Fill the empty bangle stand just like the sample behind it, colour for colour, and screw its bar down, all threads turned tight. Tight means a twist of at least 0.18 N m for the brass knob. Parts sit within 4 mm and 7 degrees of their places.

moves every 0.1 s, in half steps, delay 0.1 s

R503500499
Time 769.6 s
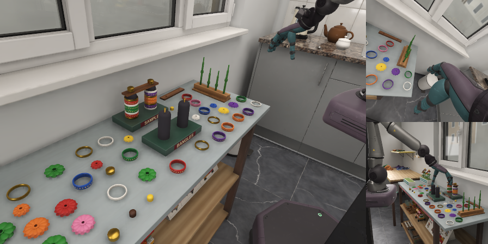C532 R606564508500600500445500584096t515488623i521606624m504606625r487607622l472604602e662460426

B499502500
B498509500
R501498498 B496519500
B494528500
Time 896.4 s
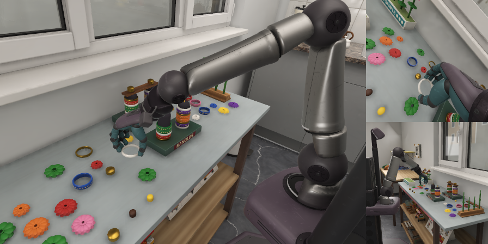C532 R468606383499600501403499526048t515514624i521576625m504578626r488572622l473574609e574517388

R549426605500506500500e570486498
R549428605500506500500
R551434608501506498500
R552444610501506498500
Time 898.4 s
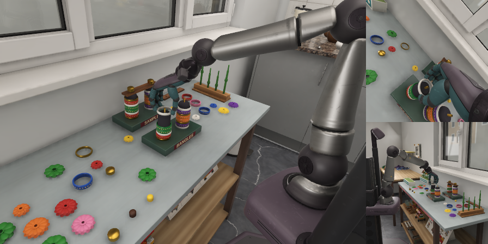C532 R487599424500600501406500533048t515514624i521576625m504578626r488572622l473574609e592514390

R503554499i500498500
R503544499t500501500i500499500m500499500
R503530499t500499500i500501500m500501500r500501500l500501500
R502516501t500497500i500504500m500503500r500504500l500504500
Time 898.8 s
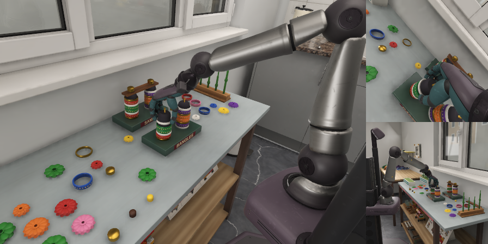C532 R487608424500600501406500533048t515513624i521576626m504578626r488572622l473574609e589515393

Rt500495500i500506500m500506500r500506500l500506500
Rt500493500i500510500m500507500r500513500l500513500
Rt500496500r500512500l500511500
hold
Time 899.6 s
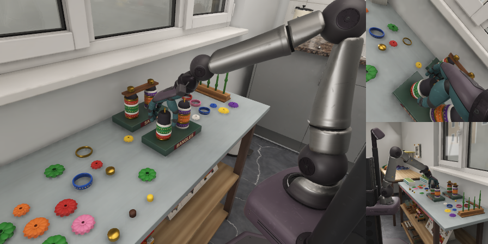C532 R487609424500600500406500533064t515507624i521586626m504586626r488587621l472589609e588516394

R507420517500514500500
R511408542499522502500
R518416573499528502500
R525438603500532500500
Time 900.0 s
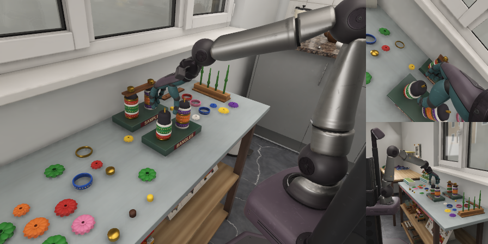C532 R488596429500600500409499542064t515507624i521586626m504586626r488587621l472589609e591514389

R529460621500534500500
R530478630500534500500e492512542
R530490632500534500500
R531502635500536500500
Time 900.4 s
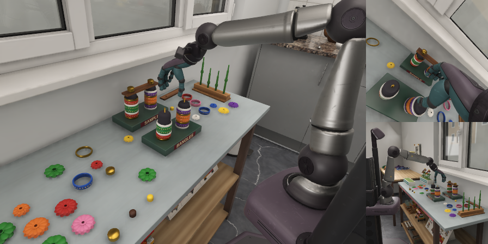C532 R492589449500600500419500559064t515507624i521586626m504586626r488587621l472589609e591515391

R530512632502536501500
R530524630502536501500
R529536628502536501500
R528548623502536501500
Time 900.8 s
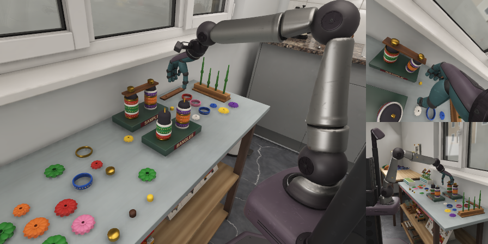C532 R497592472500600500434500575064t515507624i521586626m504586626r488587621l472589609e588518401

R528560619502534501500
R527566616502534501500
R525570614500534500500
R525570614500534500500
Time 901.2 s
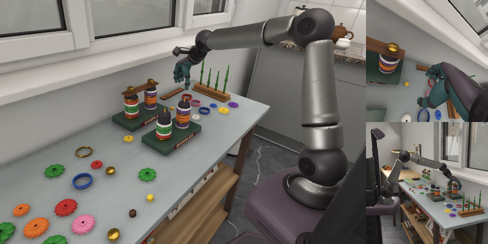C532 R502602493500600500451499587064t515507624i521586626m504586626r488587621l472589609e581524411

R526572612502534501500
R527570610502534501500
R524568605502532501500
R520558591502528501500
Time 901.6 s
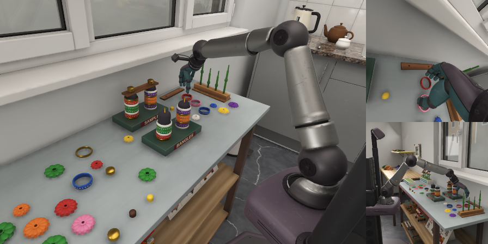C532 R506615513500600500470500595064t515507624i521586626m504586626r488587621l472589609e573533422

R515544568502520501500e475552544
R509526541502512501500e486536529
Re495518515
hold
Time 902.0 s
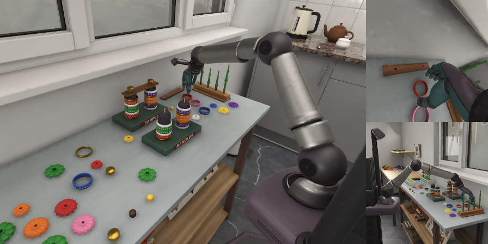C532 R509622524500600501481499598064t515507624i521586626m504586626r488587621l472589609e569542430

R502500501
hold
hold
hold
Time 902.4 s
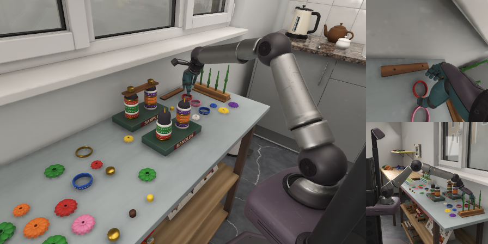C532 R509623525499600501481499598064t515507624i521586626m504586626r488587621l472589609e568543431

hold
R501498498
hold
hold
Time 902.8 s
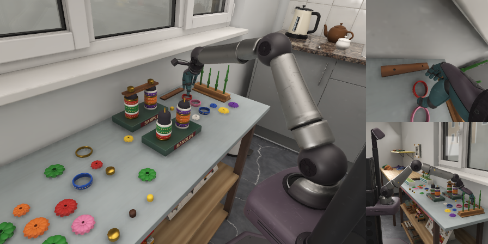C532 R509623525499600501481499598064t515507624i521586626m504586626r488587621l472589609e568543431

R501506496
R501516496
R503530497
R503540499t500505500i500495500m500495500r500495500l500496500
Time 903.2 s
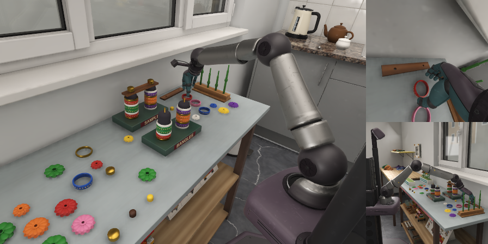C532 R509624524500600501481499598064t515507624i521586626m504586626r488587621l472589609e568543431

R503538499i500490500l500490500
R501530498t500505500m500495500r500495500
R503516499t500505500i500495500m500495500r500495500l500498499
R503508499i500498500m500495500r500495500l500499500
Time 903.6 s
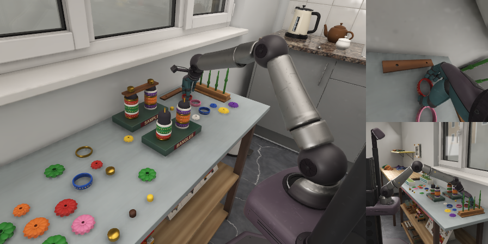C532 R509631524499600501481499598053t515512624i521578626m504581626r488581621l473579610e567545432

Rt500501500m500499500r500493500l500496500
Rt500503500i500497500
Rt500505499i500496499m500499499r500495500l500496500
Rt500505500l500498500
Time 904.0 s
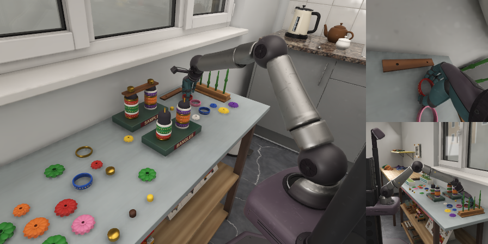C532 R509631524500600501481499598050t515512624i521576626m504580626r488574621l472576609e566545432

R503492499m500498500r500498500l500498500
R503478499
R501452492500498500500i500498500
R497426478500496500500
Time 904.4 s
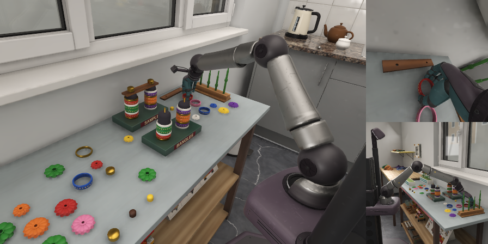C532 R509630524499600501481499598049t515513625i521575625m504579626r488572621l472574609e567545431

R492414453500492500500
R485418423500490500500
R479432398500488500500
R477444385500488500500
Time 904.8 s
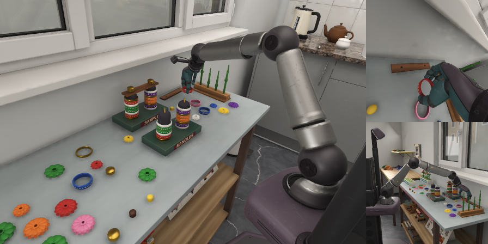C532 R507616515499600501477499597049t515513625i521576625m504579626r488572621l472573609e570537425

R477450380500486500500e523442430
R477452380498486499500e527448433
R477452379498486499500e527454433
R477452379498488499500
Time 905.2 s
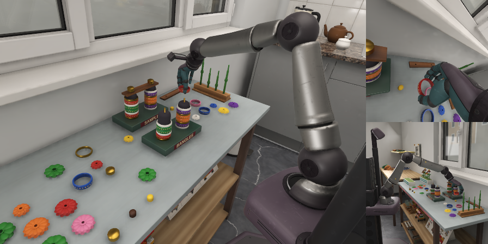C532 R502607495499600501469499595049t515513625i521576625m504579626r488572621l472573609e573527413

R477452379500488500500
R477452379500486500500
R477452379500486500500
R477452379498486499500
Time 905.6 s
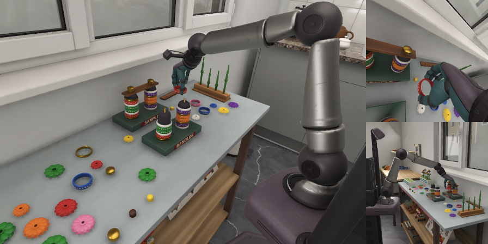C532 R498599474499600501462499592049t515513625i521576625m504579626r488572621l472573609e578519400

R477452379498488499500
R479452381498488499500
R477456379500488500500
R476464376500486500500
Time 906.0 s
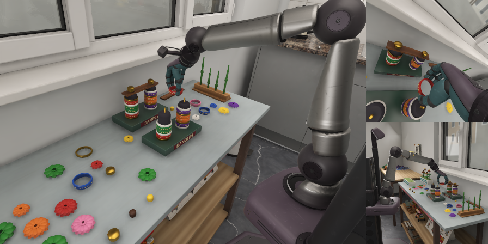C532 R493591453499600501455499589049t515513625i521576625m504579626r488572621l472573609e583515389

R477480379500486500500
R478500383498486499500
R482514401498490499500
R487520426498492499500
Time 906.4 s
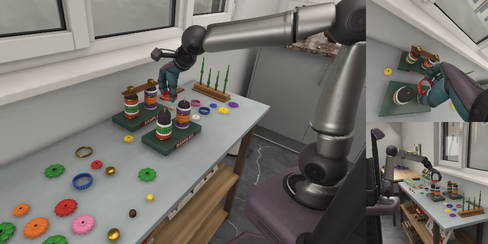C532 R489589433500600501448499585049t515513625i521576625m504579626r488572621l472573609e586513382

R494516456
hold
hold
hold
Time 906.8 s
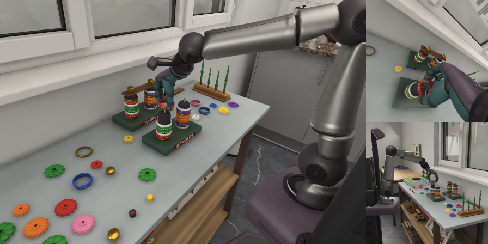C532 R487591425500600500446500584049t515513625i521576625m504579626r488572621l472573609e586513380

hold
R500508500
R497518501
R497536501
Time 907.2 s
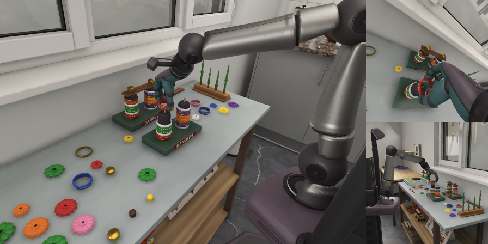C532 R487592425500600500446500584049t515513625i521576625m504579626r488573621l472573609e586513380

R497548501
R500556500
R500558500t501504500i500498500
R502550501t500501500i500499500m500499500
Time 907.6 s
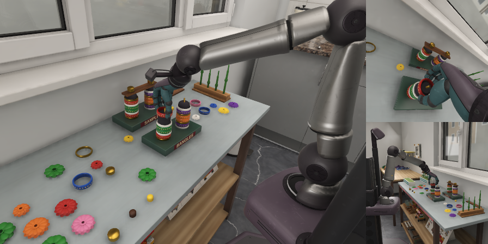C532 R486601425500600500446500584049t515513625i521576625m504579626r488573621l472573609e583514382

R502536501t500499500i500501500m500501500r500501500l500501500
R503520499t500497500i500503500m500504500r500504500l500504500
Rt500495500i500506500m500506500r500506500l500506500
Rt500494500i500509500m500506500r500513500l500513500
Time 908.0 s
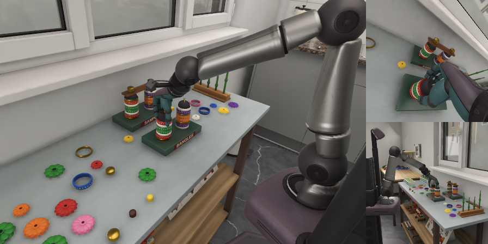C532 R486607425500600500446500584054t515511625i521578625m504581626r488575621l472576609e580515384

Rt500497500l500511500
hold
Rl500502500
R502492501500498500500
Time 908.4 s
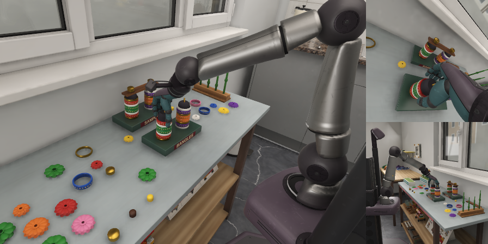C532 R486607425500600500446500584064t515507625i521586625m504586626r488586621l472588609e580515384

R502478501
R494466498502494501500
R482460492502490501500l500501500
R458472482500486500500
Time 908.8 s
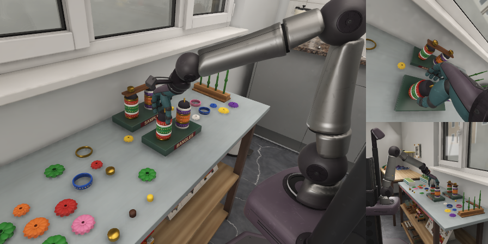C532 R485603425500600501444499583064t515507625i521586625m504586626r488586621l472588609e581514384

R430498475500482500500
R410522468500478500500e435524544
R398536464500476500500
R391540461499474502500
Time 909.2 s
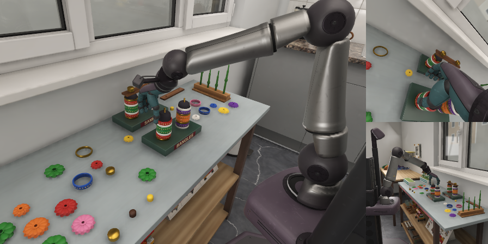C532 R473603421500600501435500576064t515507625i521586625m504586626r488586621l472588609e576516387

R389542461499474502500
R389542461499474502500
R389542461499476502500
R389542459501476503500
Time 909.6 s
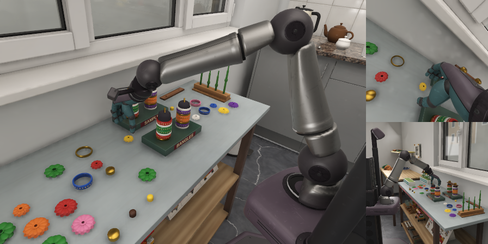C532 R453611414500600500424500565064t515507625i521586625m504586626r488587621l472588609e560524394

R389544459501474503500
R391542460501474503500
R396540463499476502500
R413532469499480502500
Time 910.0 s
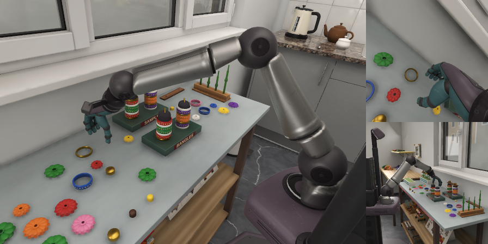C532 R434619408500600501415500553064t515507625i521586625m504586626r488587621l472588609e544535397

R436524477499486502500
R462514487
R484504492499496502500
hold
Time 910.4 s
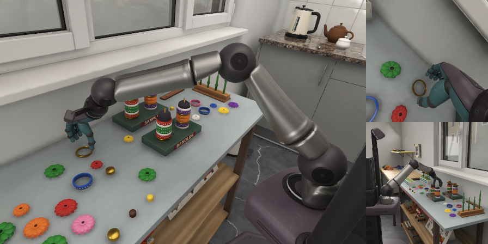C532 R423623404500600500411500546064t515507625i521586625m504586626r488587621l472588609e534545398

hold
R502498501
hold
R502500501
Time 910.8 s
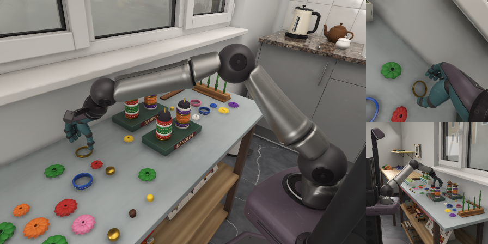C532 R422623404499600500411499545064t515507625i521586625m504586626r488587621l472588609e534546398

R503506499
R503516499e494510504
R503534499e490516505
R503546499t500505500i500495500m500495500r500495500l500497500e486520504
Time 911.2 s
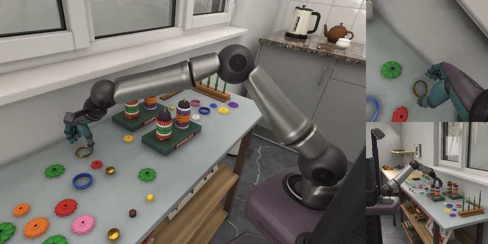C532 R422625404499600500411499545064t515507625i521586625m504586626r488587621l472588609e534547398

R503544499t500510500l500490500e487516500
R503532499i500495500m500495500r500495500e488514498
R503518499502500501500t500504500i500495500m500494500r500495500e492508499
R502510501t500503500i500495500r500495500l500501499e494508500
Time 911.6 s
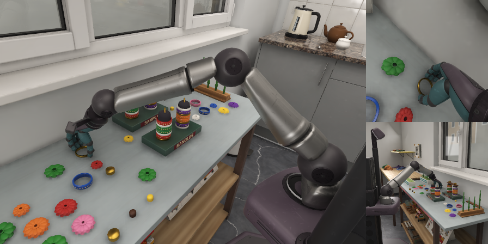C532 R422631404499600500411499545052t515514625i521581625m504581626r488581621l472578610e532549399

R497510503t500499500i500499500m500499500r500494500l500499499
R494510504t500503500i500499500
R494506504l500498500
R499502504t501507500m500499500r500498500l500498500
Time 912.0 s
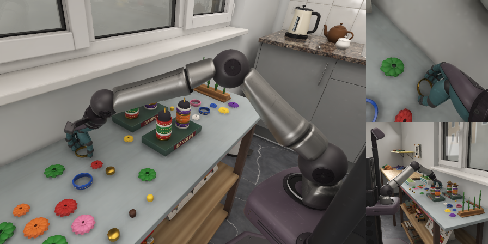C532 R421631404500600500411499545052t515511625i521578625m504578625r488575622l472577609e531550399

Rr500502500l500502500
R502500501r500499500l500499500
hold
hold
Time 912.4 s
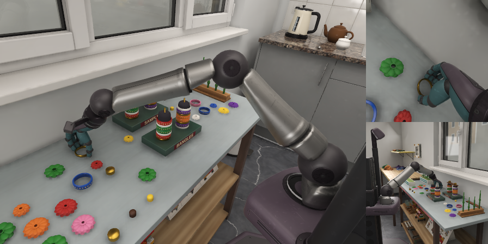C532 R421631404500600500411500545050t515512625i521577625m504578625r488575622l472577609e531551399

R502486501i500499500m500498500r500498500l500498500
R504466501
R517432506
R537406510
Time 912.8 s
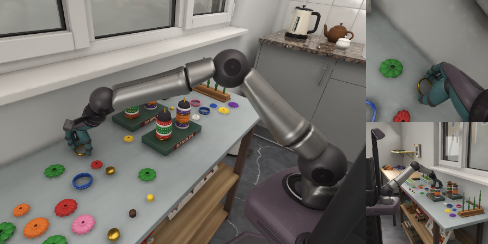C532 R421629405500600501411499545049t515514625i521577626m504579626r488573622l472575609e531550399

R565400520t499505499i500498500
R589408525
R606418531
R613424534
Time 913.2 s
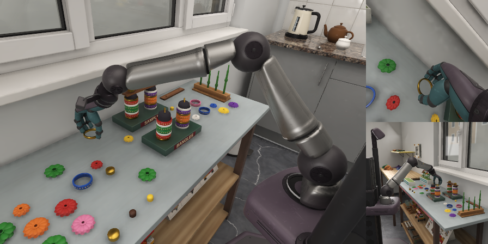C532 R432613408499600501411499545049t515514624i521577626m504579626r488572622l472575609e542539400

R615428534e609432509
R615428534
R614428536499500497500
R617428535
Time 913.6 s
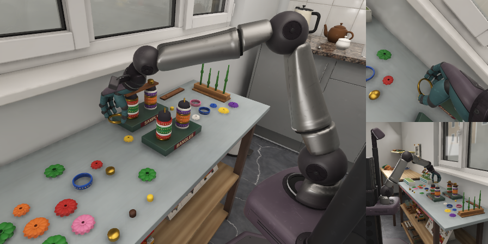C532 R451600414499600501411498545049t515514624i521577626m504579626r488572622l472575609e561526401

R619434535
R621444536
R620468538
R614492536
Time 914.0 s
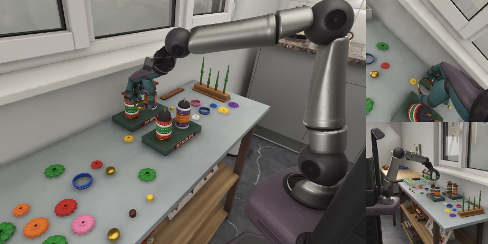C532 R472589420499600501411499545049t515514624i521577626m504579626r488572622l472575609e581517395

R592510528
R565516520t500504500m501496499
R537512510
hold
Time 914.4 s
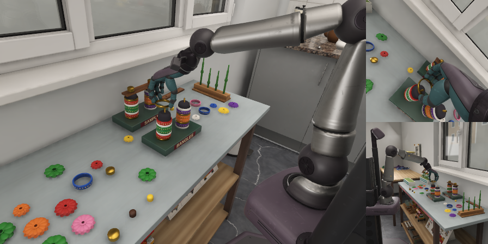C532 R487591425500600501411499545049t515514624i521577626m504579626r488572622l472575609e592513386

hold
hold
R502506501
R500514500
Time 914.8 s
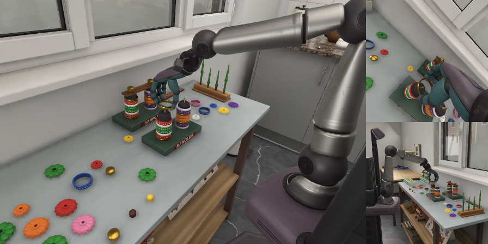C532 R488591425500600500411500545049t514513624i521577626m504579626r488572622l472575609e593513385

R500530500
R500540500
R500546500
R500546500t501504500m500498499
